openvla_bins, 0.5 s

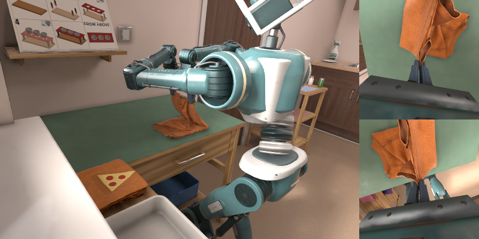R 57 -88 1090, 10 85 51, 78 -39 49, 4. L -33 -139 1196, 9 86 51, -78 37 -50, 5. Base. Camera 516, 7 -92 -39

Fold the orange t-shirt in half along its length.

107 153 121 130 128 125 0 106 152 122 130 131 125 14 128 128 128
